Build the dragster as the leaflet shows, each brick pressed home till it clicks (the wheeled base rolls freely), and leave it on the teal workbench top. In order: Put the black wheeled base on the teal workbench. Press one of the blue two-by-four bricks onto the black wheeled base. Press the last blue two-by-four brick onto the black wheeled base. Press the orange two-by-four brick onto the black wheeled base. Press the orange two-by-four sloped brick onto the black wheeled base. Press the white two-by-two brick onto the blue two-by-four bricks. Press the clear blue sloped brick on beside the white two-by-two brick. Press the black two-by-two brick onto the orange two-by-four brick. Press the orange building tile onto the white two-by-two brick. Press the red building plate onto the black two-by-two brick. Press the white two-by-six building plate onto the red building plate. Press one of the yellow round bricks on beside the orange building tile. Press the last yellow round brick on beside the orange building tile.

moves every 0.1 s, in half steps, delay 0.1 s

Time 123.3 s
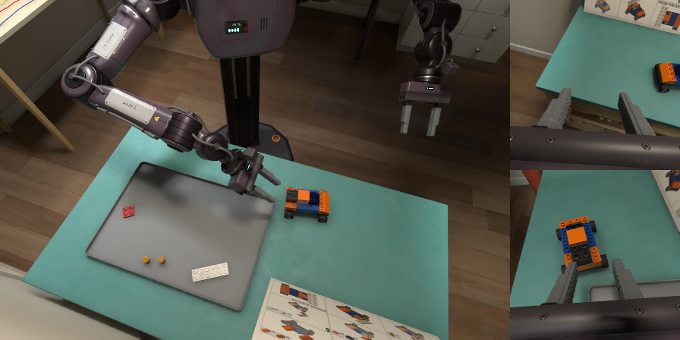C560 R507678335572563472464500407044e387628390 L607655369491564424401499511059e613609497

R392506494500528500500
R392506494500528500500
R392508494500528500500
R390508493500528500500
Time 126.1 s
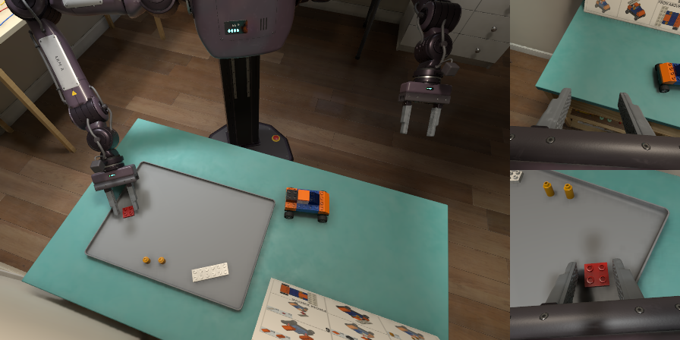C560 R405700329522566428404500471044e361602427 L607655369491564424401499511059e613609497

hold
R499498502500500500476
hold
hold
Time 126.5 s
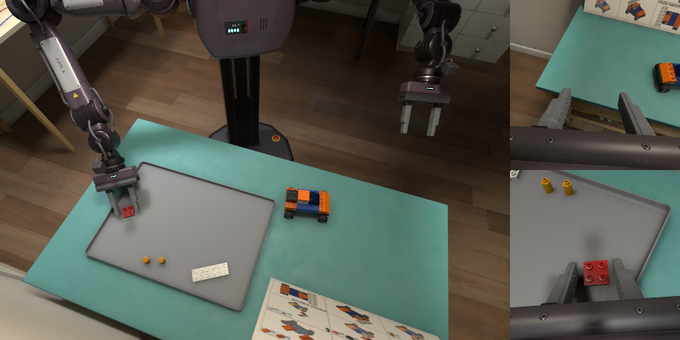C560 R405700329522566428404500471044e361602427 L607655369491564424401499511059e613609497

hold
hold
hold
R501496503
R501488503
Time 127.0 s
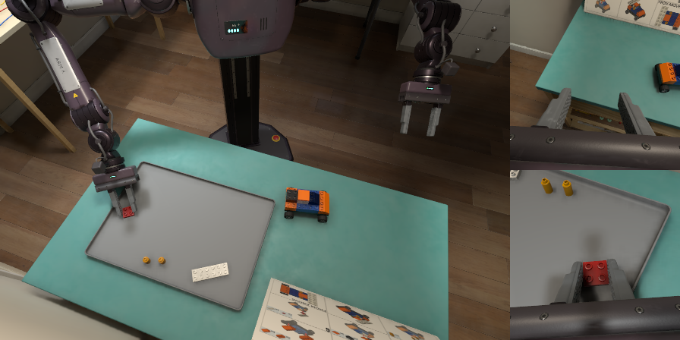C560 R405700329522566428404500471031e361602427 L607655369491564424401499511059e613609497

R498478503
R498466503
R503456502
R521448501500494500500
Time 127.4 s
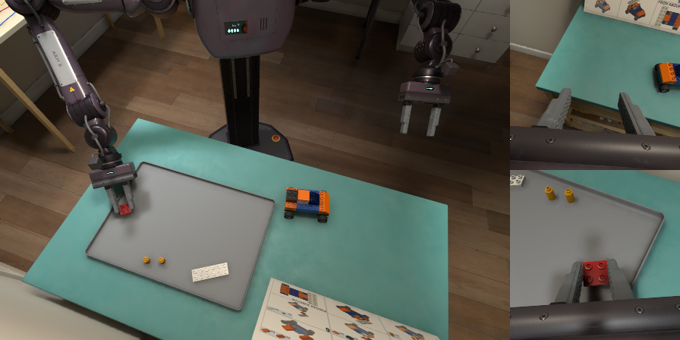C560 R405694330522566428404500471031e361599429 L607655369491564424401499511059e613609497

R541444503500488500500
R571458505500482500500
R592474505500476500500
R603484507500472500500
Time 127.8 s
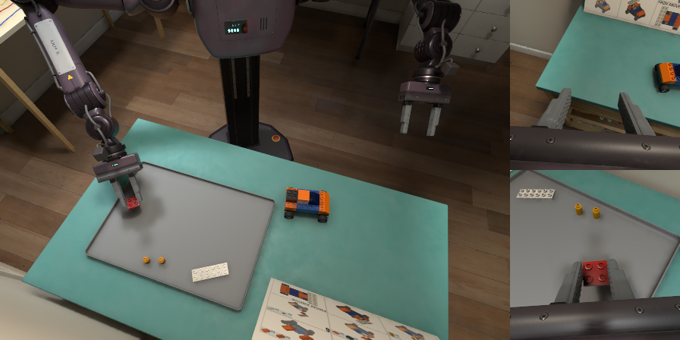C560 R420684330531566432409500459031e361598430 L607655369491564424401499511059e613609497

R604490508500470500500
R603492507500470500500
R604492508500472500500
R603490510500472500500
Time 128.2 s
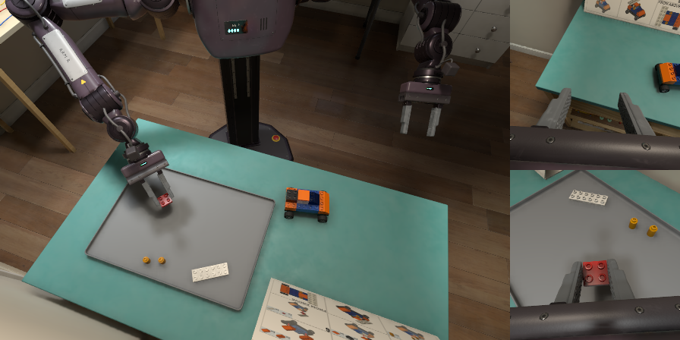C560 R440683331544566439419500441031e362603425 L607655369491564424401499511059e613609497

R602490509501472498500
R602492509501472498500e523542446
R602492509498472499500
R602490509498472499500
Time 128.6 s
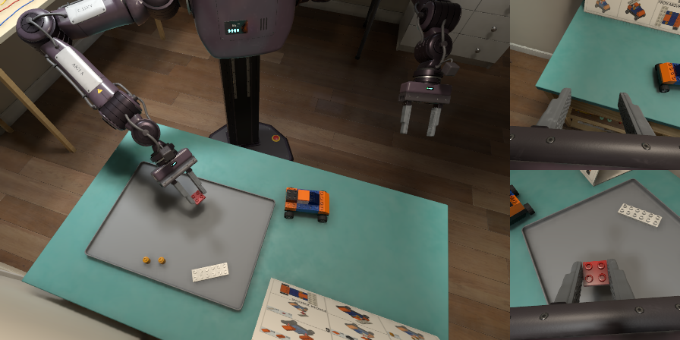C560 R466681333558566452436500423031e367615411 L607655369491564424401499511059e613609497

R601492510500472500500
R601492510500472500500
R599490509500472500500
R599490509500472500500
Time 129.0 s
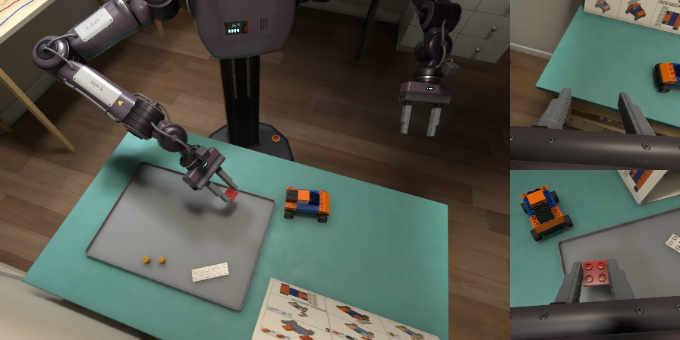C560 R486680335566566463451500413031e375622401 L608655369491564424401499511059e613609497

R599490509500472500500
R599492512500472500500
R598492511500472500500
R593494510500474500500
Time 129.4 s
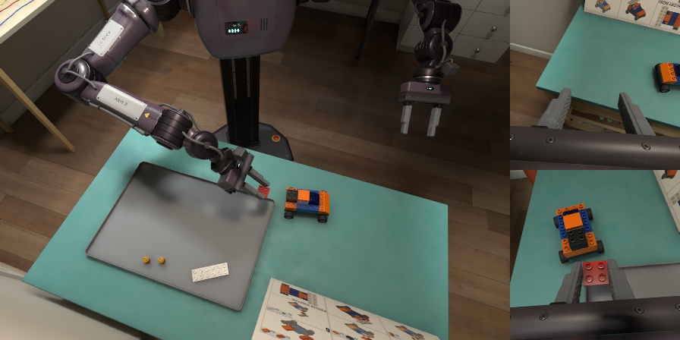C560 R511678337573566481474500403031e394629385 L608655369491564424401499511059e613609497

R584498509500476500500
R559508507500482500500
R534514506498490499500
R514510504498496499500
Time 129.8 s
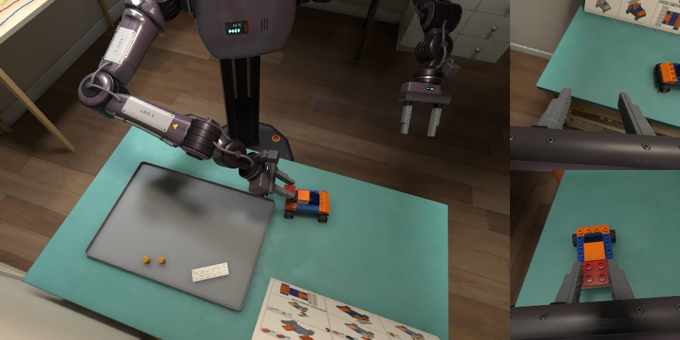C560 R526680339575566491488500401031e407630378 L608655369491564424401499511059e613609497

R502504501
R497502501
hold
hold
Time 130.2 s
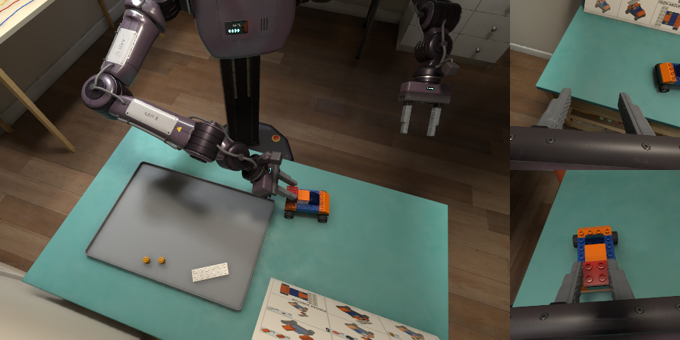C560 R527680339575566491488500401031e407631378 L608655369491564424401499511059e613609497

hold
R497502501
R498506499
R500508500
R499506502
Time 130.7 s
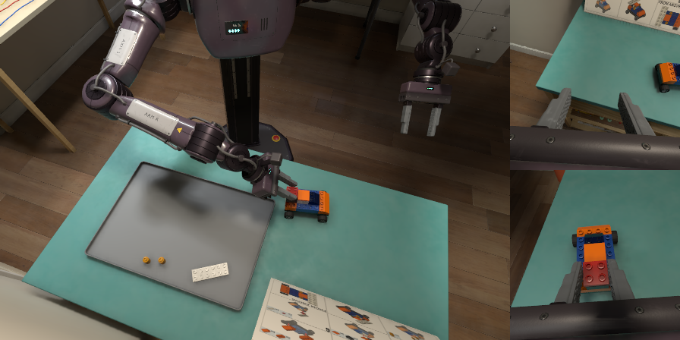C560 R527682338575566491488500401031e408631378 L608655369491564424401499511059e613609497

R499502502
hold
R499500502
R499502502
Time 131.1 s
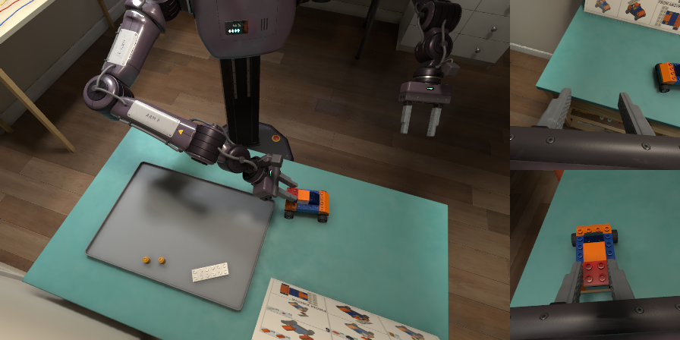C560 R527682338575566491488500401031e408631378 L608655369491564424401499511059e613609497

R499504502
R497506501
R496510502
R493514503501500503500
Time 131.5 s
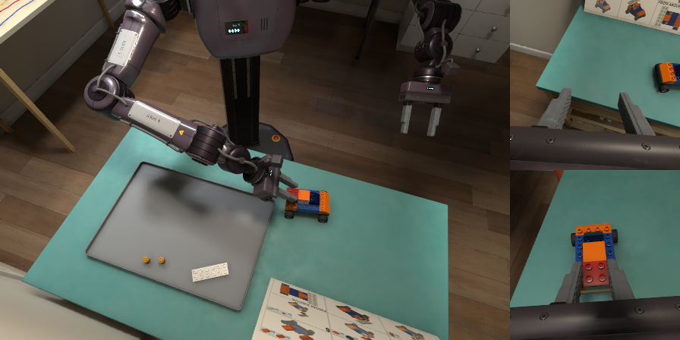C560 R527683338575565491488500401031e408632378 L608655369491564424401499511059e613609497

R493520503
R493522503502500504500
hold
hold
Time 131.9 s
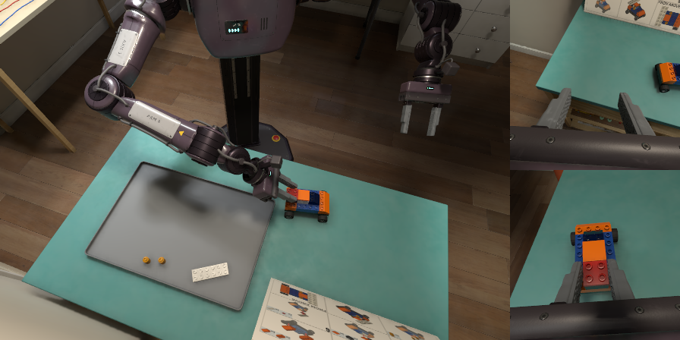C560 R527684338575565491488500401031e408632378 L608655369491564424401499511059e613609497

R495518504
R495516504
R496508502501500503500
R497500501502500501510
